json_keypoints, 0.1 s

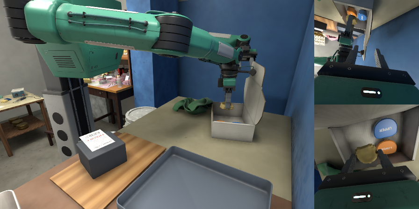R 651 146 105, 5 0 -100, 0 -100 0, 63. L 731 310 243, 4 -86 -51, 100 4 0, 46. Base. Camera 579 -649 396, -30 88 -37, 95 31 -3
{"right": {"points": [644.9, 146.1, 224.4, 651.1, 187.4, 104.6, 651.0, 104.7, 104.6]}, "left": {"points": [726.2, 413.2, 303.8, 763.9, 311.3, 243.0, 697.8, 308.4, 243.0]}, "base": [0.0, 0.0, 0.000]}

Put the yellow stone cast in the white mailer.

{"right": {"points": [656.7, 162.4, 176.9, 664.4, 201.7, 57.2, 664.2, 123.5, 57.1]}, "left": {"points": [726.4, 412.7, 303.8, 764.1, 310.9, 242.9, 698.0, 307.9, 242.9]}, "base": [0.0, 0.1, 0.000]}
